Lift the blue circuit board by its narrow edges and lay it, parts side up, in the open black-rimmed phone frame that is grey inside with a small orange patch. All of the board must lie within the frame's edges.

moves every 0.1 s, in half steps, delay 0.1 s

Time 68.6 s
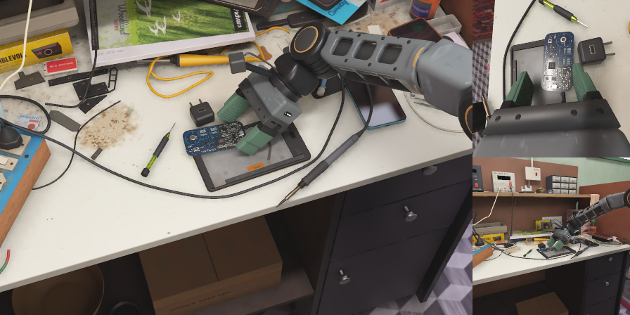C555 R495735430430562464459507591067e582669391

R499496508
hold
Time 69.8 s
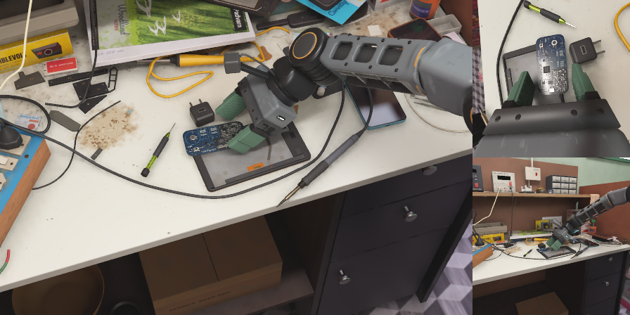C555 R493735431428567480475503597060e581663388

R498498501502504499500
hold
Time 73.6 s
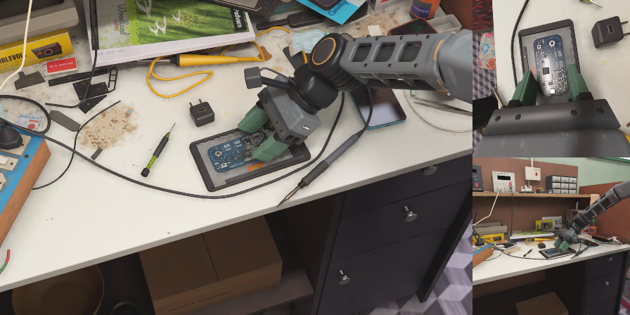C555 R503735425433570474465501594053e585655386

hold
hold
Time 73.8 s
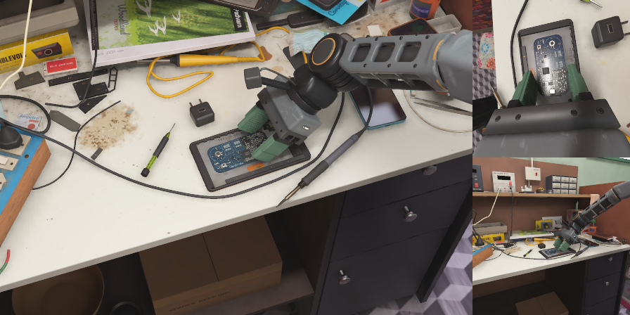C555 R503735425433570474465500594053e585655386

R500500500500500500510
R500500500500500500505
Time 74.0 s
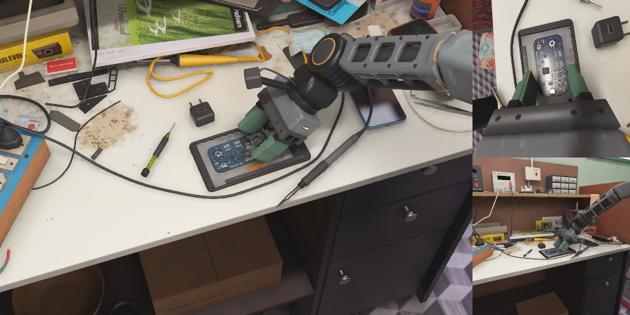C555 R503735425433570474465500594053e585655386

hold
hold
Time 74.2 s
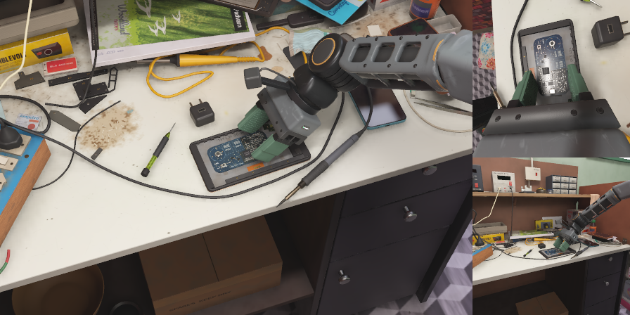C555 R503735425433570474465501594053e585655386

hold
hold
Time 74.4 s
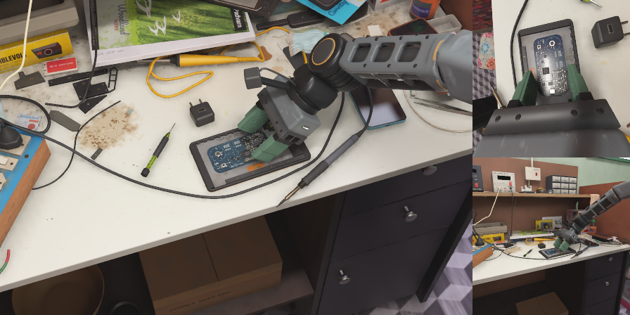C555 R503735425433570474465501594053e585655386

hold
hold
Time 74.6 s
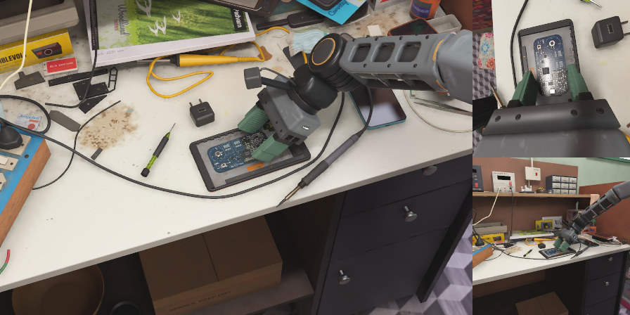C555 R503735425433570474465501594058e585655386

hold
hold
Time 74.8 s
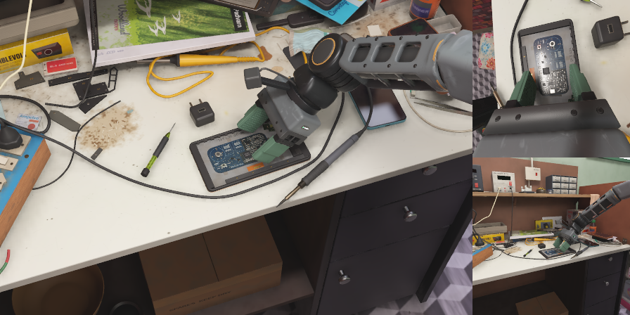C555 R503735425433570474465501594058e585655386

R502492499
R502478499
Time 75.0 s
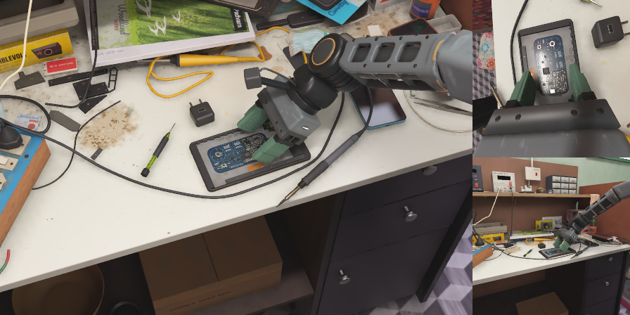C555 R503734425433570474465501594058e585654386

R500460500500500500508
R500442500
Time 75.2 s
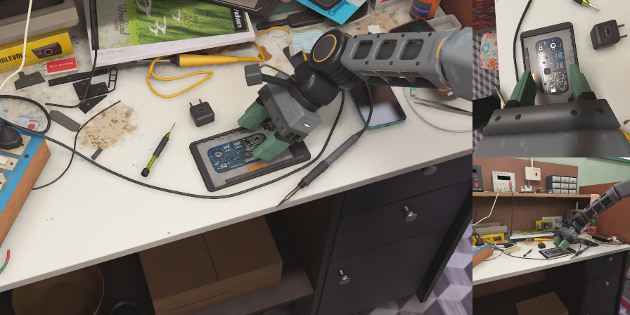C555 R503731425433570474465501594058e586652385

R500428500500500500527
R500422500
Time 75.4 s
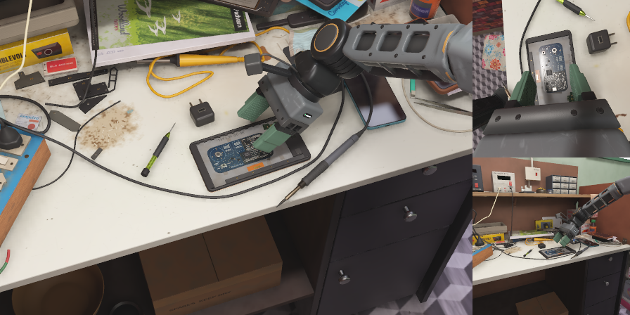C555 R503721425433570474465500594071e588649383

R500428500500500500528
R498442501
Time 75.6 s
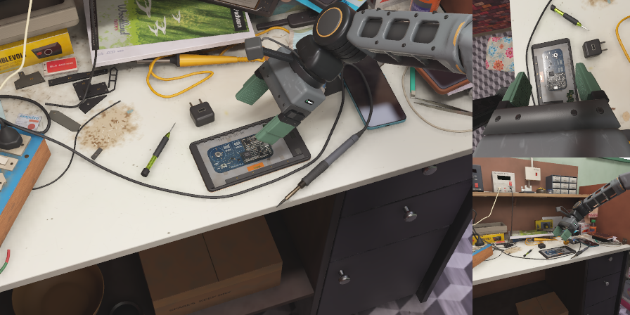C555 R503713425433570475465500594089e589646381

R500462500
R500484500
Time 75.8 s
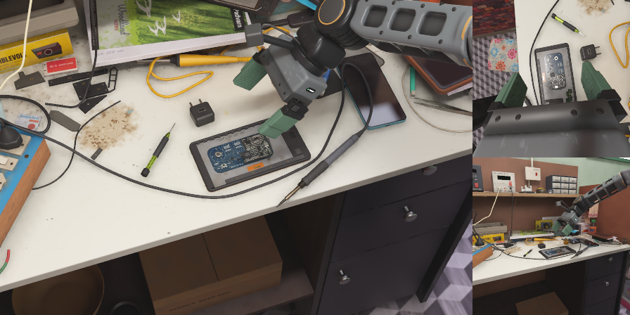C555 R503710425433570475465500594094e590644380

hold
hold
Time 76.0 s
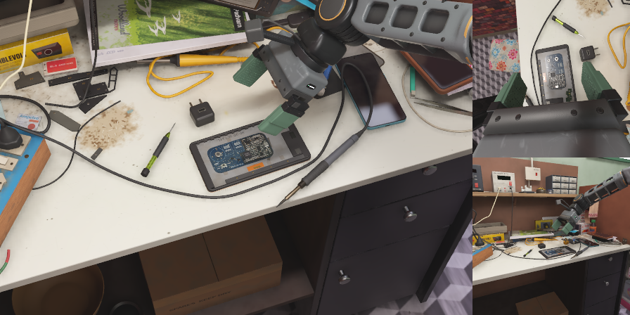C555 R503710425433570474465500594094e590644380

hold
hold
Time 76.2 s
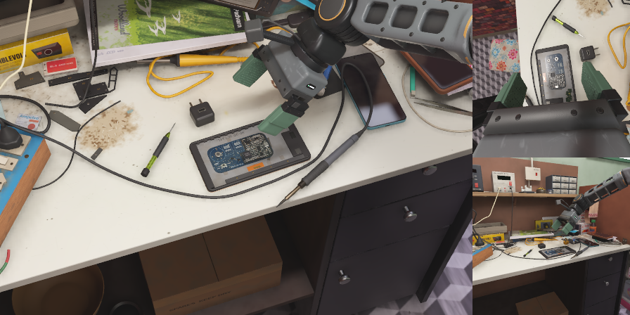C555 R503710425433570474465500594094e590644380

hold
hold
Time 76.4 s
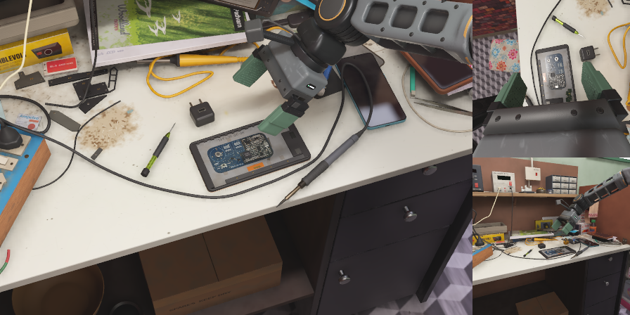C555 R503710425433570474465500594094e590644380

hold
hold
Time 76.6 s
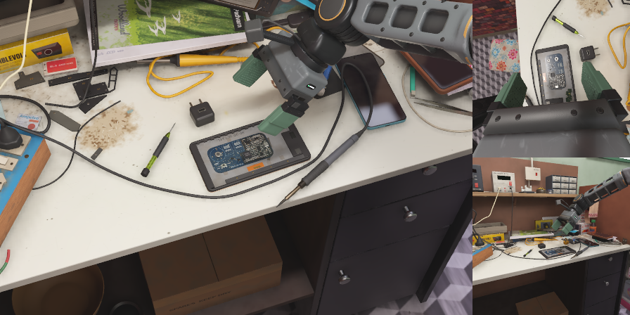C555 R503710425433570474465500594094e590644380

done
